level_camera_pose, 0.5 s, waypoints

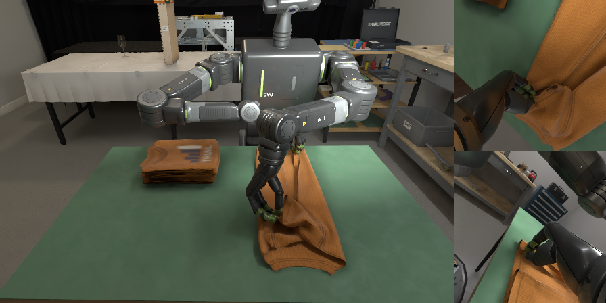R 232 482 831, 37 93 -2, 93 -37 -6, 0, tips 13 37 125, 18 50 125, 5 51 126, -13 47 122, -27 49 110. L 115 476 500, 44 78 -45, 78 -57 -24, 0, tips 17 -46 121, 22 -59 126, 4 -54 124, -12 -52 122, -27 -54 109. Base. Camera 510, -1 51 86, 100 2 0
R558620458537593498593463494000t500500500i500500500m500500500r500500500l500500500 L529619375544578455578443476000t500500500i500500500m500500500r500500500l500500500 B500500500

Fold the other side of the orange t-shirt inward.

R556621458529596498596471494012t502499499i503509499m499508499r500511500l500511500 L530618375544578455578443476018t497515504i499497500m500490502r500488500l500488500
